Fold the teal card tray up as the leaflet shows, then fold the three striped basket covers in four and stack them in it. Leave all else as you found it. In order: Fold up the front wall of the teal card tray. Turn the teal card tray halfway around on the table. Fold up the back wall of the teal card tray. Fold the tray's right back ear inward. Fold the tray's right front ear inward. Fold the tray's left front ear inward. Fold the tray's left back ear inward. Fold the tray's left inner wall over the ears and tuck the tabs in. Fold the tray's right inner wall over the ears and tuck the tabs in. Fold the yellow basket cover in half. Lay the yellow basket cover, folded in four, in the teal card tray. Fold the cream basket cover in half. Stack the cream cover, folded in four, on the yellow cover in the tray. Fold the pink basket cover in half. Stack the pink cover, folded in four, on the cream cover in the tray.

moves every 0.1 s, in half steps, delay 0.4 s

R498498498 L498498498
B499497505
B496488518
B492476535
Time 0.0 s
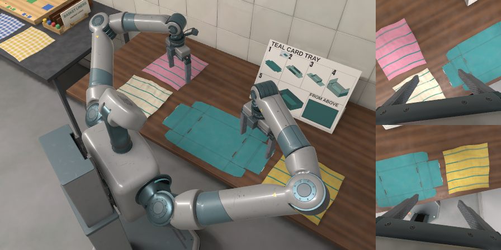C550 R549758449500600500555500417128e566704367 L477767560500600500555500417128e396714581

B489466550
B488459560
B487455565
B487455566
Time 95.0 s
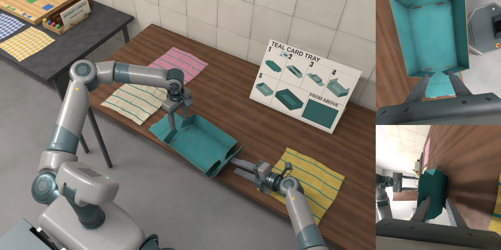C550 R531796452433537564527593474048e575764324 L475791505500600501431501428064e391713502

hold
L498504498500500500495
L496506497
L496506497500500500495
L496510497
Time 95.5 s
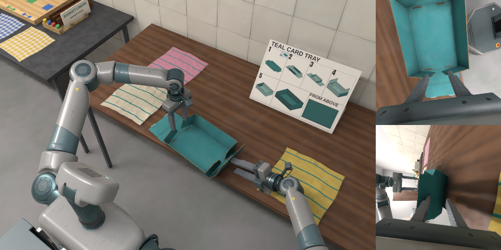C550 R532796452433537564527593474048e575764324 L475791505500600501431501428063e391713502

L496510499498500500494
L496512499
L496510499
hold
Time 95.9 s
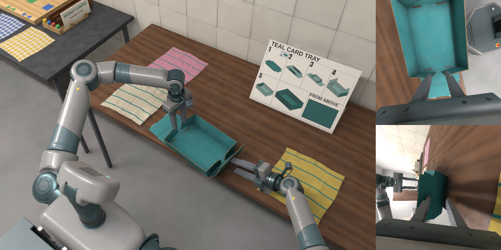C550 R532796452433537564527593474048e575763324 L475792505500600501431500428045e391713502

hold
L498512500500500500496
L498514500500500500490
L498512500
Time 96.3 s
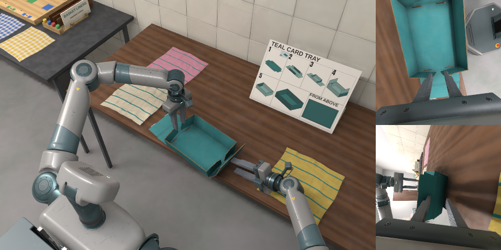C550 R532796452433537564527593474048e575763324 L475793505500600500431500428037e391713503

L498510500500500500495
L498512500
L498512500500500500494
L498514500
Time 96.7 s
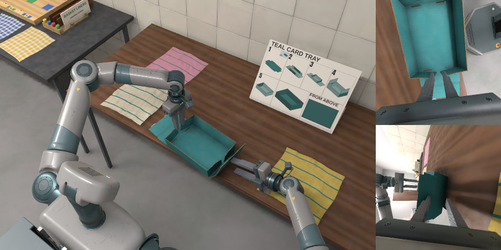C550 R532796452433537564527593474048e575764324 L475794505500600500431500428026e391714503

L498512500
hold
hold
hold
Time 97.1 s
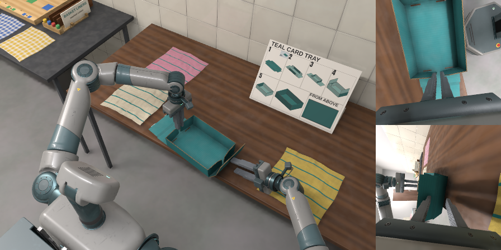C550 R532796452433537564527593474048e575763324 L475795505500600500431500428013e391714503

R483494513502500502500
R471488527
R458484537504500503500
R458484539504500503500
R461484535
R465484532
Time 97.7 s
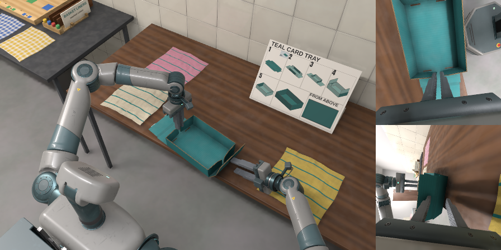C550 R531796452433537564527593474048e575764324 L476795505500600500431500428012e391715503

R469486527e502490535
R473490523496500497500
R478494518488500488500
R483498515480500478500
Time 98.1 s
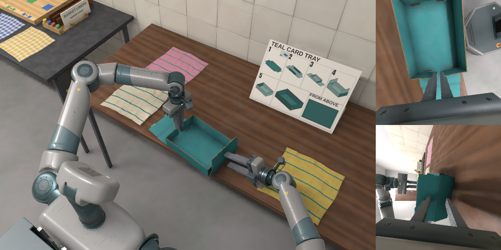C550 R525794458432535565525594476048e576765330 L476795505500600500431500428012e391715503

R486502512473498471500
R488504508469498468500
R491506506467500467500
R491508506468500465500
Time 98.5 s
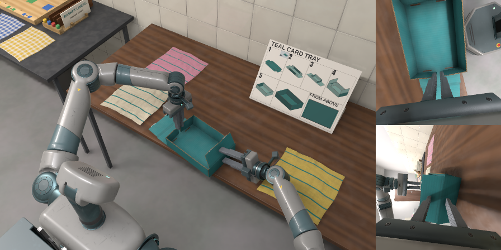C550 R520792463433537564527593474048e576761335 L476795505500600500431500428012e391715503

R491510506466500465500e484410572
R491512506466500465500e477410581 L496510501
R491512506466500465500
R493512505467500467500
